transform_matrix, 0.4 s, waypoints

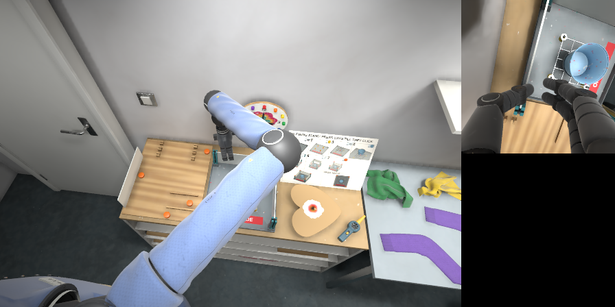R 828 -402 176, -5 -11 -99, -98 -19 7, 15, tips 0 -19 176, 15 18 178, -15 18 178. Base. Camera 131 -499 1312, 52 6 -85, 11 -99 0
matrix: 0.198 -0.979 -0.050 0.828 -0.975 -0.191 -0.111 -0.402 0.100 0.070 -0.993 0.176; gripper: 0.015; thumb: 0.000 -0.019 0.176; index: 0.015 0.018 0.178; middle: -0.015 0.018 0.178
base: 0.000 0.000 0.000

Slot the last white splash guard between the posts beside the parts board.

matrix: 0.561 -0.828 -0.009 0.791 -0.823 -0.556 -0.120 -0.258 0.095 0.075 -0.993 0.185; thumb: 0.000 -0.020 0.176
